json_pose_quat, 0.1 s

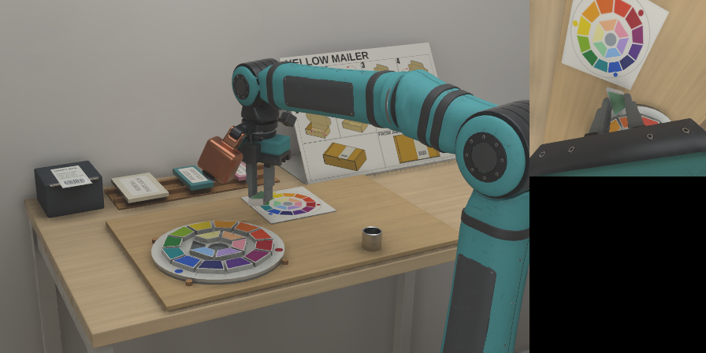R 475 277 73, 0 -1 -100, -56 -83 0, 24. Camera -981 401 667, 93 -8 -36, -9 -100 0
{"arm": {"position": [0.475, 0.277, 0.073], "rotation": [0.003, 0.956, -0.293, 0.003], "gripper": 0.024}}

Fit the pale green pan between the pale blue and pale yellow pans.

{"arm": {"position": [0.412, 0.339, 0.071], "rotation": [0.000, 0.982, -0.191, 0.001], "gripper": 0.000}}
